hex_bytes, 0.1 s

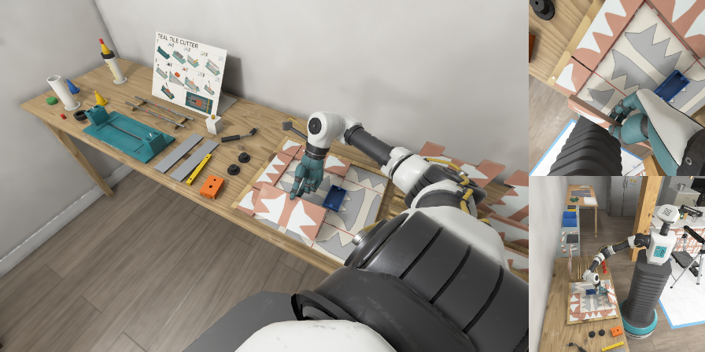R 85 594 416, -43 50 -75, 25 86 43, 5, tips 15 36 124, 24 56 125, 6 56 125, -10 43 56, -22 41 51. Base. Head -40 50. Camera 706, 0 77 64, 100 0 0

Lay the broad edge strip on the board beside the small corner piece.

7FB8468307FB7FE80EFFF800800800800800800800800800800800800800800800800800800800800
